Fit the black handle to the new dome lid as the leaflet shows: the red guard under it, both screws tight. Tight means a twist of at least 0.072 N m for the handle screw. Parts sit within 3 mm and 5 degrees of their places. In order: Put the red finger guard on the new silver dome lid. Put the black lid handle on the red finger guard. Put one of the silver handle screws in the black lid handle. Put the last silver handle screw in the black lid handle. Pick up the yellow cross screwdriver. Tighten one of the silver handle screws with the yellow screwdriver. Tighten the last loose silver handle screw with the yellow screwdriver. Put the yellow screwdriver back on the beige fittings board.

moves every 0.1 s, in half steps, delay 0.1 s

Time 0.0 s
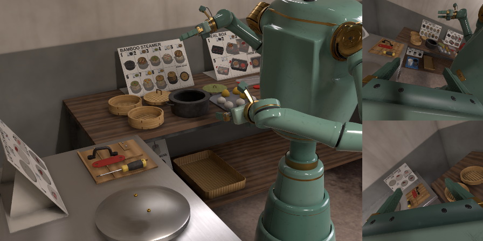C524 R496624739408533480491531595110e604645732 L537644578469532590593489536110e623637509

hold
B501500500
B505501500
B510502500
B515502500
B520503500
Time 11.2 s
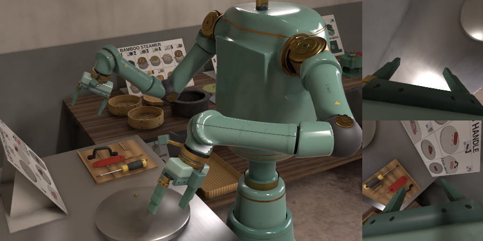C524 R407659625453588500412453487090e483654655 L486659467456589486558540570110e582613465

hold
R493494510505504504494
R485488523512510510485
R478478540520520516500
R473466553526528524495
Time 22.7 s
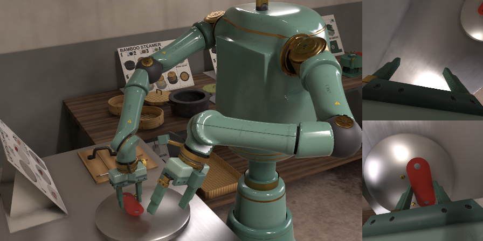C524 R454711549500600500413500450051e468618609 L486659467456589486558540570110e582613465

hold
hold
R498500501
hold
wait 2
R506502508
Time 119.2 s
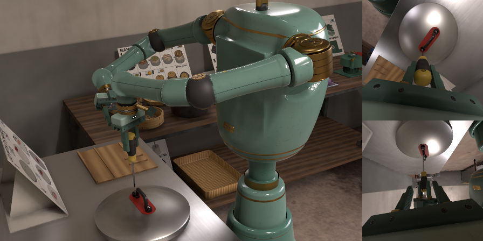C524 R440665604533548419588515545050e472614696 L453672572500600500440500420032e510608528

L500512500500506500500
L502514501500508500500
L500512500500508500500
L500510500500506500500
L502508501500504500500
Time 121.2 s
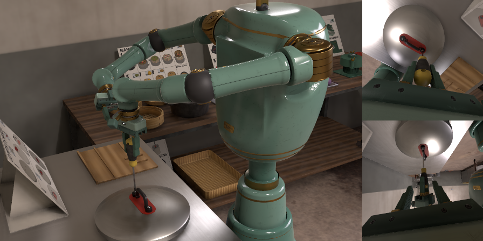C524 R441665604533548419588515545050e472614696 L454677572500600500434500575032e509604529

L501502498500610500500
L502502499499612502500
L502502499499612502500
L498502501498612499500
L500502500498610501500
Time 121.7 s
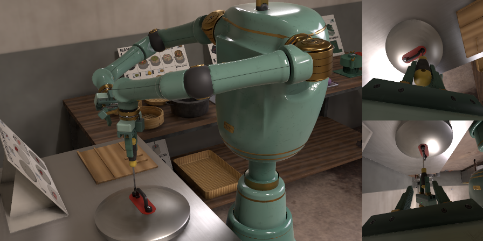C524 R441665604533548419588515545050e472614696 L454677572500600500533500594032e509601529

L502502499499610502500
L499502498500610500500
L499502498500612500500
L500502500499612502500
L500502500499612502500
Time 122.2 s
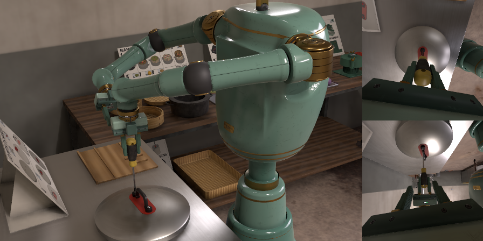C524 R441665604533548419588515545050e472614696 L453677571500600500598500518032e508599530

L499502502498612501500
L497502503498612499500
L498502499500612500500
L501502498501610502500
L502502501499606502500
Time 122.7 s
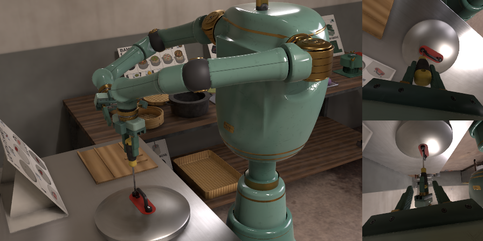C524 R441665604533548419588515545050e472614696 L453677572500600500564499423032e508597532

L502502501499586502500
L498502499500560500500
L500502500500532500500
hold
L500502500
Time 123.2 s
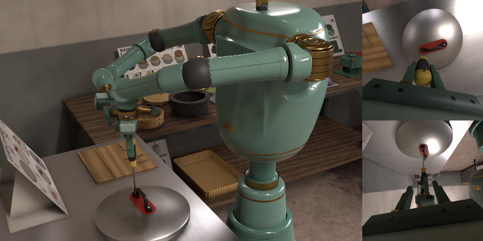C524 R441665604533548419588515545050e472614696 L453677572500600500500500400032e508596531

hold
L500502500500498500500
L500498500500492500500
L500494500500480500500
L500494500500450500500
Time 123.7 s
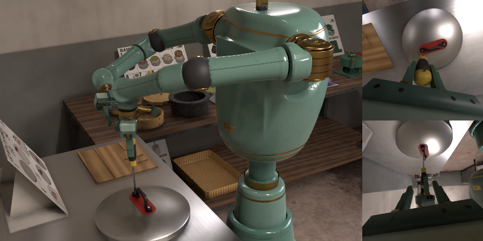C524 R441665604533548419588515545050e472614696 L453677572500600500501500400032e508596532

L501496498502422501500e500508492
L502498499502402501500
L502498501500392500500
L501498502500388500500
L501500502500390500500
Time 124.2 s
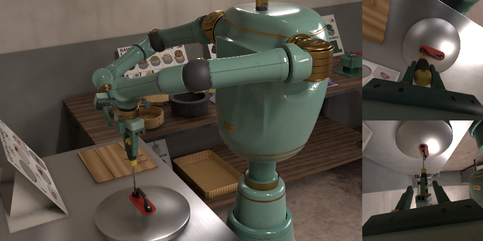C524 R440665604533548419588515545050e472614696 L453676572500600500569500428032e508597531

L503500497502388501500
L503498497502386501500
L501498498502386499500
L499498502501386498500
L502498501500386500500
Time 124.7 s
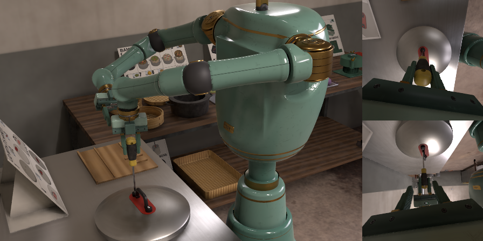C524 R440665604533548419588515545050e472614696 L453676571500600500596500526032e508599530

L502500501500386500500
L502500501500386500500
L502498501500386500500e501514498
L501498502500388500500
L502500501500388500500
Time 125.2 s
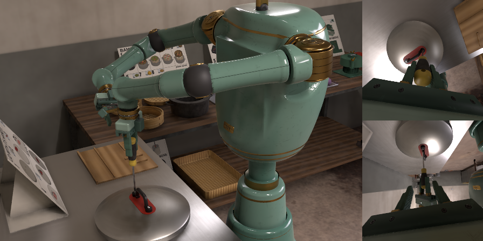C524 R440665604533548419588515545050e472614696 L454676572500600500521500598032e509601529

L501500502500388500500
L501498502500386500500
L499498502500388500500
L502500499502388501500
L502500499502386501500
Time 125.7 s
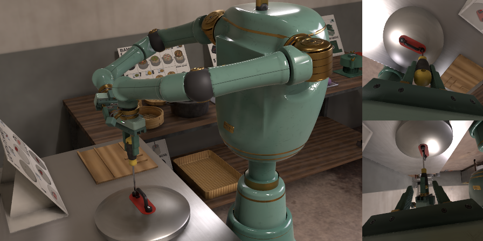C524 R440665604533548419588515545050e472614696 L453676572500600499425500566032e509604529

L498498499501392498500
L498500499501418498500
L500504500500450500500
L500504500500486500500
L500502500500516500500
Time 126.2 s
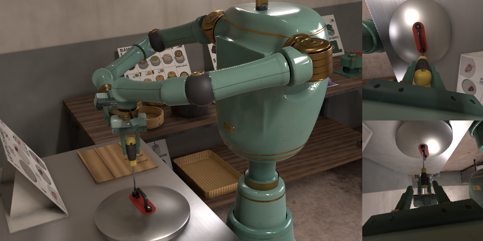C524 R440665604533548419588515545050e472614696 L453677572500600500401500488032e509606529

L504502501499542502500
L504502501499562502500
L500502500500586500500
L501502498500606500500
L500502500500614500500
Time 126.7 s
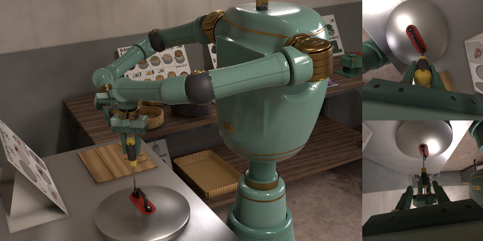C524 R441665604533548419588515545050e472614696 L453677572500600500405500532032e509605529

L504502499499614502500
L502502499499614502500
L501502498500616500500
L501502498500614500500
L502502499499614502500
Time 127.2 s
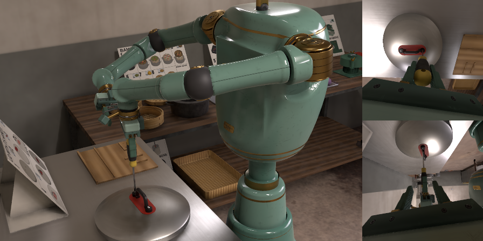C524 R441665604533548419588515545050e472614696 L454677572500600500474500596032e509602529

L502502499499614502500
L498502501498614499500
L498502501498612499500
L502502501499614502500
L501502496501616502500
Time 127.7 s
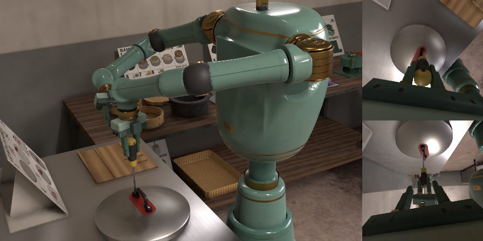C524 R441665604533548419588515545050e472614696 L453677572501600499579500561032e508599531

L498502499500614500500
L498502499500612500500
L500502500499612502500
L500502500499612502500
L500502500499616502500
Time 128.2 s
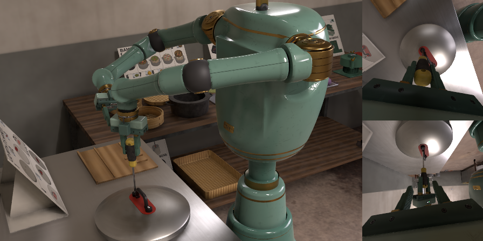C524 R440665604533548419588515545050e472614696 L453677571500600500591500458032e508598531

L499502502499614502500
L501502502499610502500
L498502501500588500500
L499502502500562500500
L501502502499534502500
